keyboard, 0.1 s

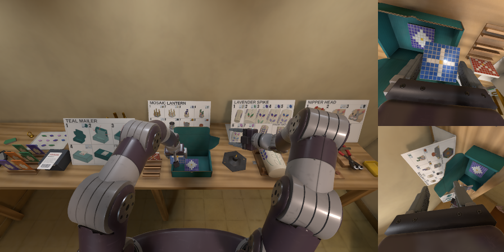R 218 584 525, -61 49 61, 0 78 -63, 60. L -67 730 512, 6 96 29, -100 6 1, 88. Base. Camera 861, 0 70 72, 100 0 0

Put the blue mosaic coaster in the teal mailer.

L> d23 f3 j1 x5
